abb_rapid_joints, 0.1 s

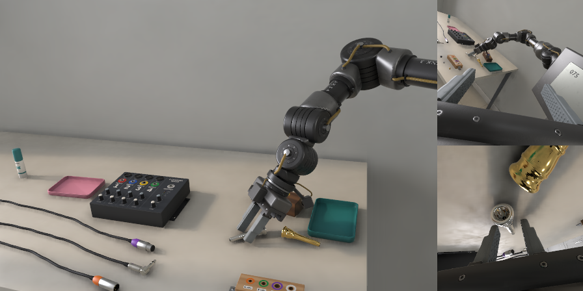R joints 39 94 -63 105 -32 -20 -67, 457 -652 838, 57 -19 -80, 32 95 0, 36. L joints 62 36 -36 116 -53 35 -86, 419 47 1151, -31 -95 -10, -93 28 24, 110. Torso joints 675. Camera 957 -26 1405, -52 -75 -40, -81 59 -5
T_ROB_R: MoveAbsJ [38.6,93.6,-63.0,104.6,-31.6,-20.1,-67.5], vmax, fine, tool0;
T_ROB_R: g_MoveTo 35.6;
T_ROB_L: MoveAbsJ [62.4,35.8,-36.1,116.3,-52.7,35.4,-86.4], vmax, fine, tool0;
T_ROB_L: g_MoveTo 110.0;
Set_torso [674.6];

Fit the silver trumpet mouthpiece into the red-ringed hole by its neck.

T_ROB_R: MoveAbsJ [38.5,93.5,-63.1,104.6,-31.6,-20.1,-67.5], vmax, fine, tool0;
T_ROB_R: g_MoveTo 0.0;
